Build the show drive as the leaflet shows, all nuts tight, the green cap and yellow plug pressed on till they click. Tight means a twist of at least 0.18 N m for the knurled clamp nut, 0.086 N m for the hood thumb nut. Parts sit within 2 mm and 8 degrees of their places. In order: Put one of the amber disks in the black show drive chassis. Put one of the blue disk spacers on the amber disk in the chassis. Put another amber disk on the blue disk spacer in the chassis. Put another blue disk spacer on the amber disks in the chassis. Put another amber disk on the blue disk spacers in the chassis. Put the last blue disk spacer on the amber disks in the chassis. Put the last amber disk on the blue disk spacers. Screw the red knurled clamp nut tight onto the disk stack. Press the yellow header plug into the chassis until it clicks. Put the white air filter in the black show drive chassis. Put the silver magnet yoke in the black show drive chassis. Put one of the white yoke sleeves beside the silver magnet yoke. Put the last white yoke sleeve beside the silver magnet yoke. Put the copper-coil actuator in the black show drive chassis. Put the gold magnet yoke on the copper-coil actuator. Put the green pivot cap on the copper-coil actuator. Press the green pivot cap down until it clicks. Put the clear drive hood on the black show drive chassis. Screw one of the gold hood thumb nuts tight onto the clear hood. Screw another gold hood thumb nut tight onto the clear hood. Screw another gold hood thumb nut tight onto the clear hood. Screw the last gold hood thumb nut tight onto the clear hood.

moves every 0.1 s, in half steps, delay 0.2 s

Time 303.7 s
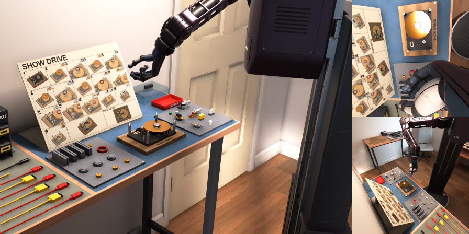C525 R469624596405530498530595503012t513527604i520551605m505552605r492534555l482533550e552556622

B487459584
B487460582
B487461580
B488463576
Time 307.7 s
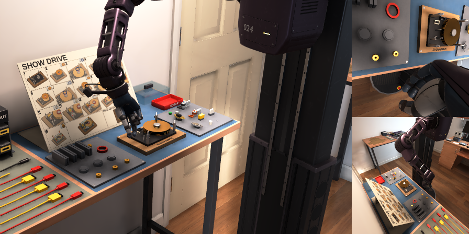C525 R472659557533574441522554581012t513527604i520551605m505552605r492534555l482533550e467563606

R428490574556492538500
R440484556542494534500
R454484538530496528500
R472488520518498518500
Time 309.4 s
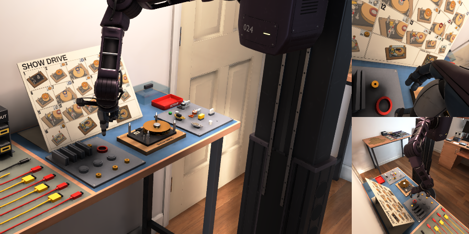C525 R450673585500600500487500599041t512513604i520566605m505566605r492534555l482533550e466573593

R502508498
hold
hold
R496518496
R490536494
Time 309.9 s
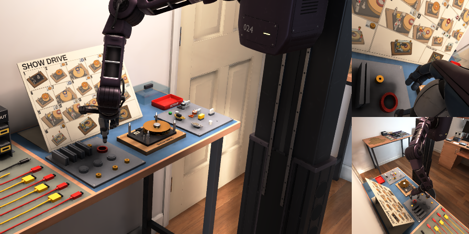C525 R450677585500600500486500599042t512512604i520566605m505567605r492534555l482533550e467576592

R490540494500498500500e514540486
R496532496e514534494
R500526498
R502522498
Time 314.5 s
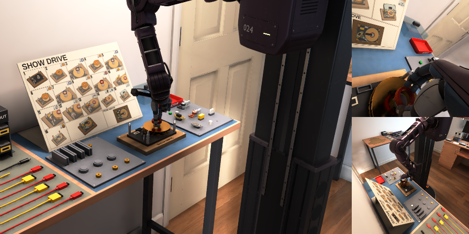C525 R491675617499600502512498599029t512519605i520560605m505560605r491536547l482535543e477573619

R502510496
R502514496498500498500e506510504
R502510498e508510506
R502506500
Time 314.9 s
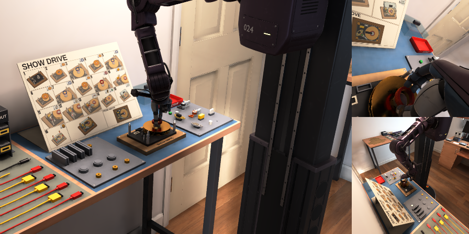C525 R491676617500600501512499599029t512519605i520560605m505560605r491536547l482535543e477574619

hold
hold
hold
R502502498
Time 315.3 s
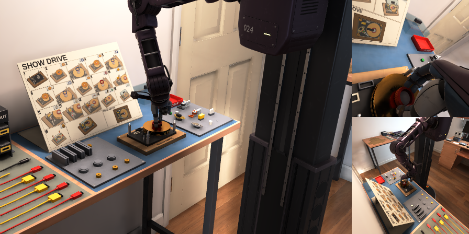C525 R491678617501600501512499599029t513519605i520560605m505560605r491536547l482535543e478575619

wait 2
R500502498500516500500
R500502500500540500500t502514497i499494499m500494498
R502502500500576500500
R502502500500606500500t502513497
R502502498500624500500m500495499
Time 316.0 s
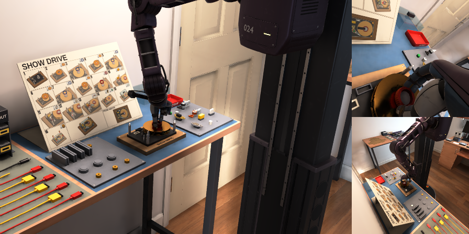C525 R491678617501600500537499593029t512518605i520560605m505560605r491536547l482535543e479574620

R502500498500630500500
R500500498500632500500
R500500498500630500500
R500502498500630502500
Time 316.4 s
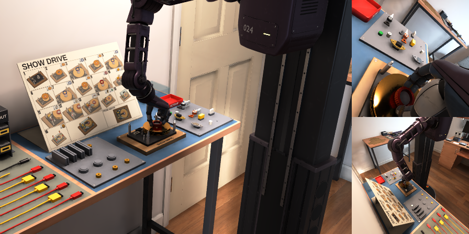C525 R491678617501600500595499532029t512518605i520560605m505560605r491536547l482535543e481572625

R500502498500628502500
R500500498500630502500
R500500498500628502500
R500500498500626500500
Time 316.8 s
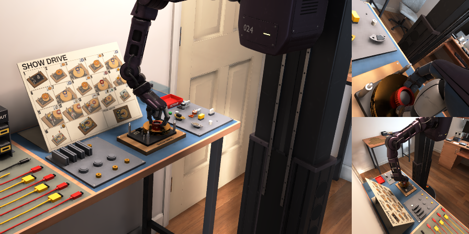C525 R491678617501600500589499455029t512518604i520560605m505560605r491536547l482535543e485571629

R500500498498624500500
R498500498500622502500
R498500498500620502500
R500502498500620502500
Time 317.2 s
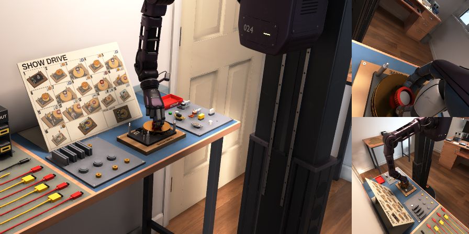C525 R491678617500600499524499403029t512518604i520560605m505560605r491536547l482535543e490569635

R498502498500620502500e528506518
R498500498500624500500
R498500498500626500500
R498502498500628500500
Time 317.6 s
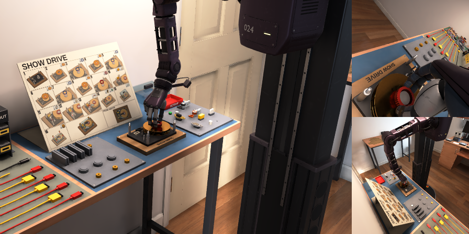C525 R491678617499600499435499424029t512518604i520560605m505560605r491536547l482535543e496569639

R498502498502628500500
R500500500502598500500t503513497i499495499
R502500500502548500500
hold
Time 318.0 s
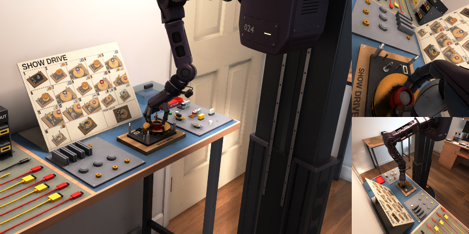C525 R491678617500600500401500489029t512518604i520560605m505560605r491536547l482535543e498572640

R500502498500502500500
hold
Rt500509498i499496499m500497498
Rt500502500i500499500m500499500
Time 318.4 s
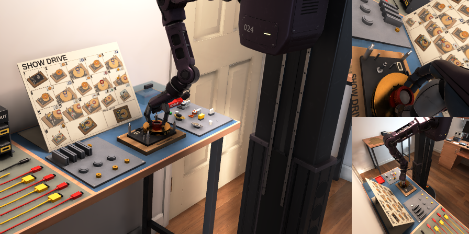C525 R492678617500600500400500501029t514518604i520560605m505560605r491536547l482535543e499574640

R498500498500494500500t500499500i500501500m500501500
R498500498500480500500t500497500i500503500m500503500
R498500498500458500500t500497500i500504500m500504500
R498498496500424500500i500503500
R498498496502392500500
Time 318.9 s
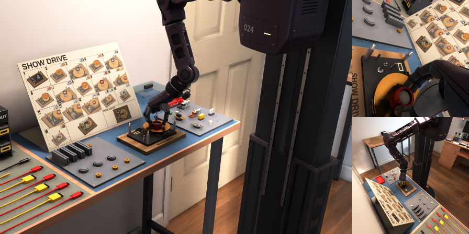C525 R491678617500600500400500496033t514516605i520562605m505561605r491536547l482535543e499573640

R500498496502376500500
R500498496500374500500m500501500
R502498496500378498500r500500501l500500501
R502498498502384498500
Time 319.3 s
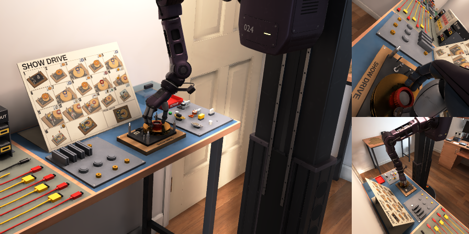C525 R491678617499600500431499428038t514514605i520565605m505564605r491536547l482535543e496568640

R502498498502390498500
R502500498502388498500r500499502l501499502
R502500498502386498500t499500500r500499503l501499503
R502500498502382496500r500500503l500500503
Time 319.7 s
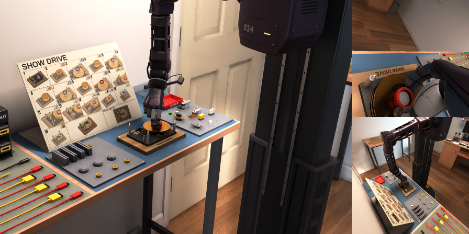C525 R491678617499600500495500400038t514514605i520565605m505565605r491536548l481535544e493568638

R502498498502380496500t499500500r500499504l500499503
R502498498502376496500t499500500r500499504l500499503e470514468
R502498500502372498500
R500500498502372498500
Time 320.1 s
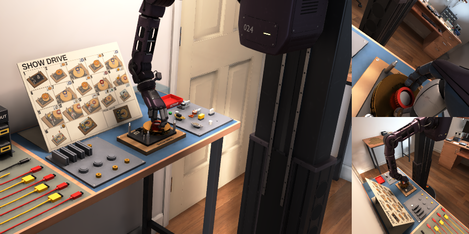C525 R492678617500600500569500428038t513514605i520565605m505565605r491535552l482534547e489570634

R502500498502372498500r500500501l501500501
R502498496502372496500
R500498498502372496500
R500500496502370498500
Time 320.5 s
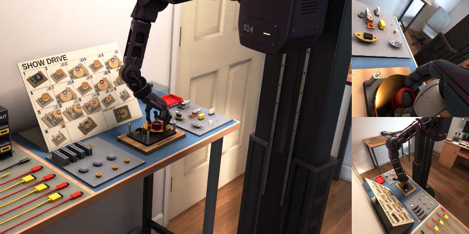C525 R492678617500600500600500508038t513514605i520565605m505565605r491534555l482533549e484572628

R502500496502372498500e488516478
R502498496502370498500
R500498496500394498500
R502498496500442498500
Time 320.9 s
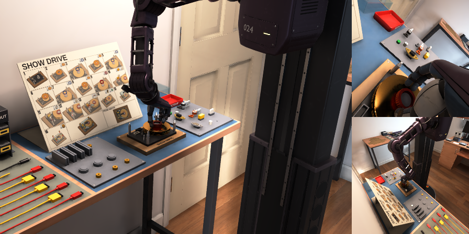C525 R491678617500600502557499582039t513514605i520565605m505565605r491534555l482533550e482575624

R502500498500482500500
hold
hold
Rt500505500i500495500m500495500
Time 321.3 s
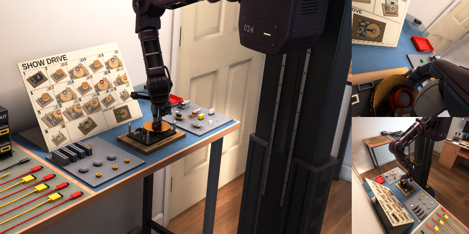C525 R491678617500600502512498599039t513514605i520565605m505565605r491534555l482533550e482577623

hold
R502498498t500502500i500495500m500495500
Rt500499500i500495500m500495500
R502498498502502500500i500495500m500495500
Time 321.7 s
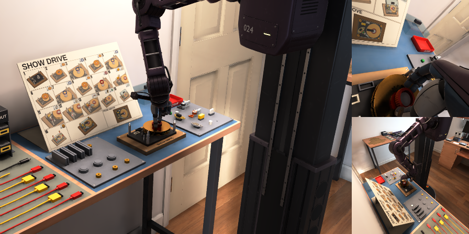C525 R491678617500600502512498599032t513516605i520560605m505561605r491534555l482533550e482577623

R502498498500504500500t500501500i499499500m500499500
R500500496500518500500t500508499i499499499m500499499
R500500496500538500500t500513498i499497499m500497498r500500498l500500498
R502500498500572500500t501513498i499495499m500495498
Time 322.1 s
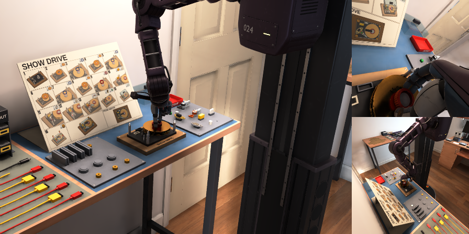C525 R491678617500600502514498599032t513514605i520558606m505559606r491534555l482533550e482577623

R502498500500604500500i499494499m500493498r500500498l501500498
R502498500500624500500r500500498l501500498
R502498498500628500500r500500498
R502498496500628500500m499494498r500500498l500500498
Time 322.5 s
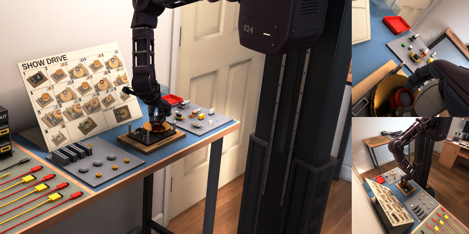C525 R491678617502600501573498569029t512517605i520558605m506559605r491534553l483533548e482575624

R502498496500626500500
R500498496500626500500r500500498l500500498
R500498496500628500500
R500498496500626502500
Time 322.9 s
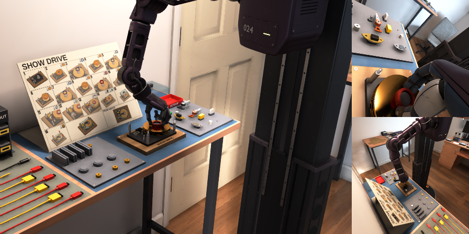C525 R492678617502600500600498497029t512517605i520558605m505559605r492534551l482533546e484573628

R500498496500628502500r500501498l500501499
R498498496498626502500
R498498496498624500500
R498498496498620500500
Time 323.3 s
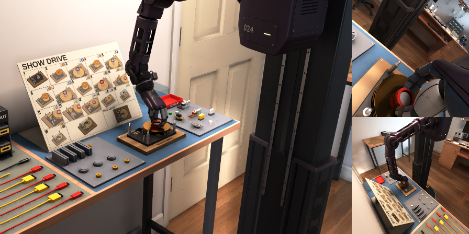C525 R492678617501600498552498415029t513517605i520559605m505559605r492535549l482534544e490570635

R498498496500618500500r500501499l500501499
R496498496500618502500
R496498496500622502500e536500524
R496498498500626502500
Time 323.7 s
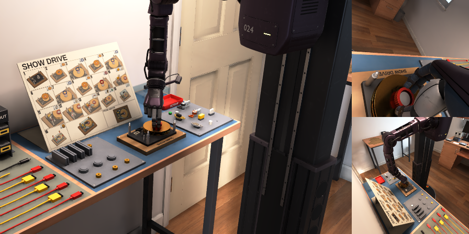C525 R491678617500600498474498404029t513517605i520558605m505558605r492536548l482535543e495568639

R498498500500628500500
R498500500500630500500
R498498500502626500500t500512498m500496499
R500498502502598500500
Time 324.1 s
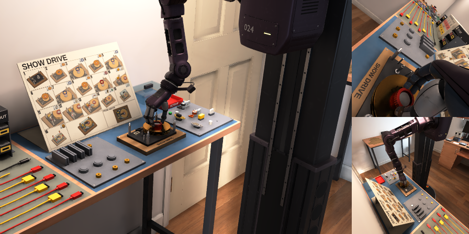C525 R491678617498600498414498448029t513516605i520558605m505558605r492536547l482535543e500570642

R502500500502550500500
hold
hold
R500498500500500500500
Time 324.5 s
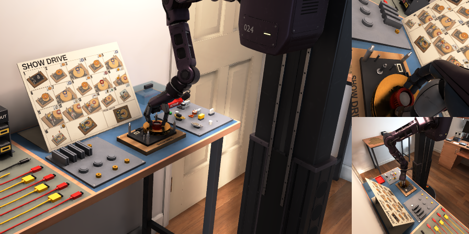C525 R491678617498600500400498501029t513516605i520558605m505558605r492536547l482535543e503574642

Rt500505499i500497499m500498499
R500498500500496500500t500499500i500501500m500501500
R500500500500482500500t500498500i500502500m500502500
R500500498500462500500t500496500i500504500m500504500
R498500496500426500500t500496500i500504500m500504500
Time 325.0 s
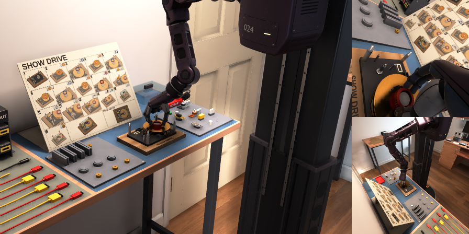C525 R491678617498600500400498499032t513515605i520559605m505559605r492536547l482535543e503574642

R500498496500394500500i500504500m500504500
R500498496500378500500t500501500r500499504l500500502
R502500496500376500500r500499503l500499503
R502500498500380498500l501498505e466494480
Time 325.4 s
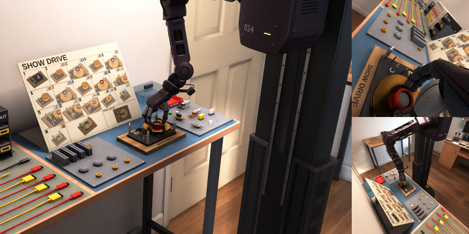C525 R491678617498600499416497446040t513511605i520564605m505564605r492536548l482535543e501571642

R502500500502378498500r500498503e458498472
R500498498502380498500t500501500r500498503l500500502
R502498498502382498500l500500501
R504498500500380498500r500500502l500500501
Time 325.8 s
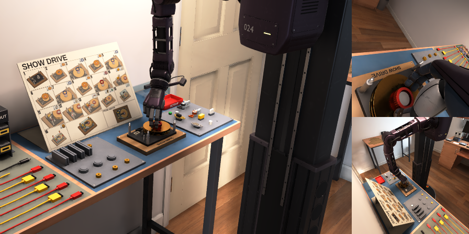C525 R491678617499600497485497401039t513513605i520564605m505564605r492534552l482533548e495569639

R504498498500376498500
R502500498502374498500l500500501
R500500498502372500500r500501501l500500501
R500500498500370498500
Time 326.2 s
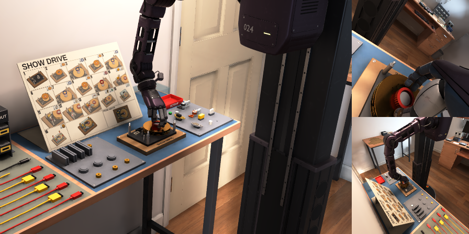C525 R492678617501600498563498423038t513514605i520564605m505564605r492533554l482533549e490570634

R500498496500372498500
R502498496502370498500e474510468
R502498496502370500500
R500500496500372500500
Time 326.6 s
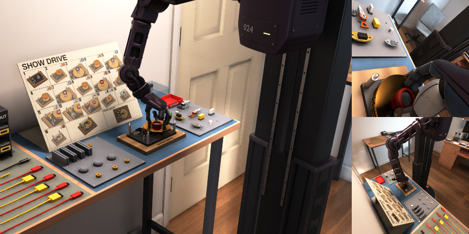C525 R492678617502600500599498512038t513514605i520564605m505564605r492534555l482533550e484573628

R500500496500372500500
R502500496502370500500
R502498496502372500500
R502498494500402500500
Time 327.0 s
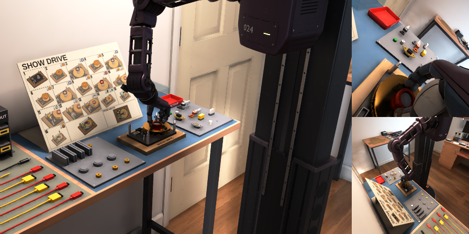C525 R491678617501600501562498578038t513514605i520564605m505564605r492534555l482533550e482575624

R502498494500450500500
hold
hold
Rt500502500i500498500m500499500
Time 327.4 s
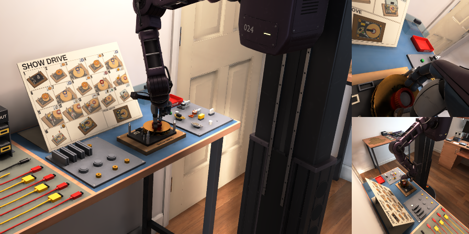C525 R491678617500600502512498599038t513514605i520564605m505564605r492534555l482533550e482577623

Rt500506500i500495500m500495500
R502500500i500494500
Rt499503500i500494500m500495500
Rt499500500i500494500m500495500
R500500500500502500500t500504499i499498500m500499500
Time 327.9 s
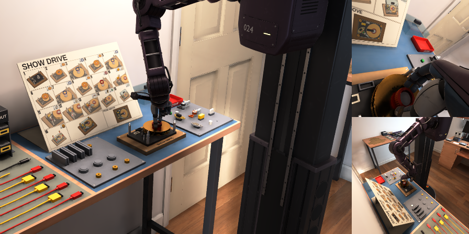C525 R491678617500600502512498599032t513516605i520560606m505561605r492534555l482533550e482577623

R500500498500504500500t500510498i499497499m500498499r500500499l501500499
R500500496500518500500t501516497i499496499m500497499r500500497l501500498
R502500498500536500500t501514497m500496498
R502498500500574500500i499494498m500495498l500500498
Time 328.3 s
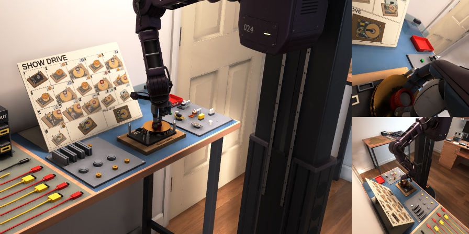C525 R491678617500600502513498599030t513516605i520558606m505559605r492534555l482533550e482577623

R504498500500606500500m500494498r500500498l500500498e496484504
R502498500500622500500r500500498
R502498498500628500500
R502498496500628500500t502513498m500495499r500500498l500501498
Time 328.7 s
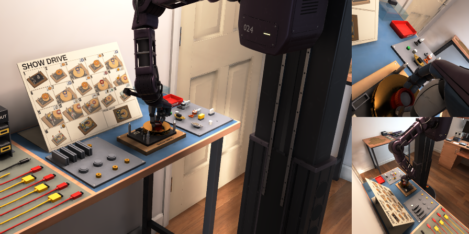C525 R491678617501600502556498583029t512517605i520558605m505559605r492534552l482533547e482575623

R502498496500628500500
R502498496500628500500
R500498496500626500500r500501498l500501498
R500498496498628500500
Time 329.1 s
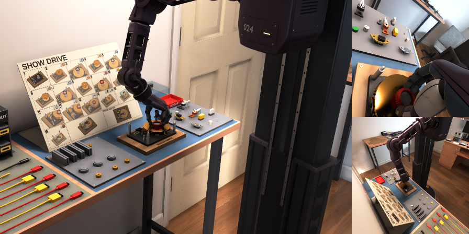C525 R491678617502600500600498498029t512517605i520559605m505560605r492534550l482534545e485572628

R500498496498626502500
R500498496500626502500
R498498496500624500500m500494498r499501499
R498498496498620500500
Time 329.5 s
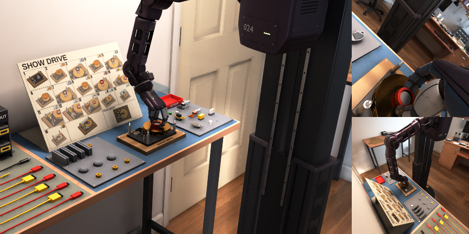C525 R492678617502600498570498429029t513518605i520559605m505560606r492535548l482535543e489571633

R496498496498620502500
R496498496500618502500
R496498496500620500500e528500520
R496498496500624500500
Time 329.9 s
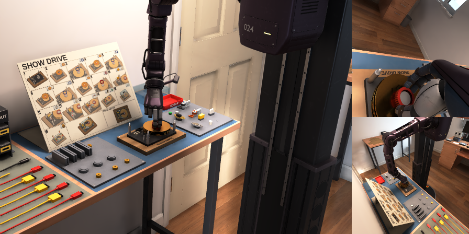C525 R491678617500600498483497402029t514518605i520559605m505559605r491535547l482535543e495569639

R496498498500628502500
R496498500500628502500
R498498500502628500500
R500500500502598500500
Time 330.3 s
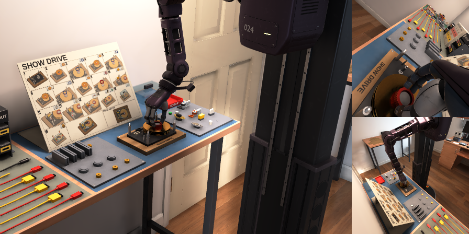C525 R491678617498600498421498439029t514517605i520558605m505559605r491535547l482535543e499570641

R500500500502552500500
hold
hold
Rt500513497i499495499m500496498r500501500
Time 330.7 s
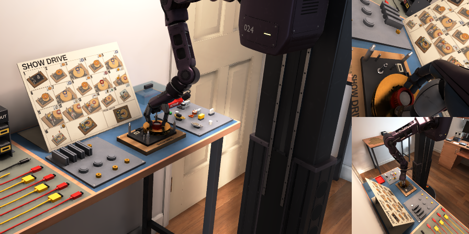C525 R491678617498600500400498501029t514517605i520558605m505559605r491535547l482535543e502574641

Rt500506499i500498500m500498500
R500498500500496500500t500499500i500501500m500501500r500499500
R498500500500482500500t500497500i500502500m500502500r500499500
R498500498500462500500t500496500i500504500m500504500
R498500496500426500500t500496500i500504500m500504500
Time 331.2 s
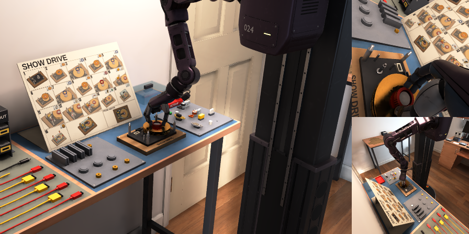C525 R491678617498600500400498500032t514515605i520560605m505560605r491535547l482535543e502574641

R500498496500394500500
R502500496500380500500
R502500496500380498500t499501500m500501500r500500501l500499503
R502500498500382498500t499502500r500499505
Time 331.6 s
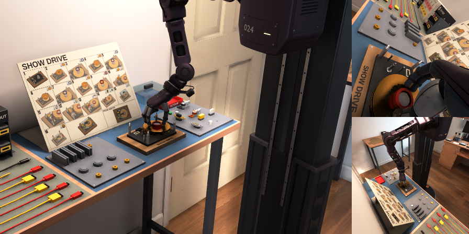C525 R491678617497600499410497456039t514511605i520563605m505563605r491535547l482535543e500571641

R502500500502380498500i500501500r500499504l501498503e466498478
R504500500502380498500t499502499l501499504
R500498498500380500500r500500502e466506472
R502500498500382498500
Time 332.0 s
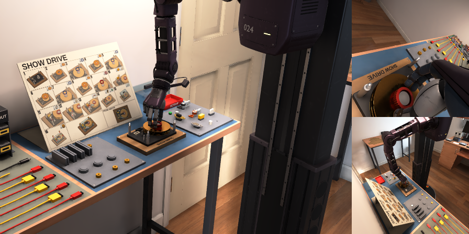C525 R491678617499600497472497404039t513513605i520564605m505564605r492534551l482534546e495569639

R502498496500376498500r500500502l500500502
R502498498502372498500r500500502
R502500500502372500500
R500500498502372500500r500500502
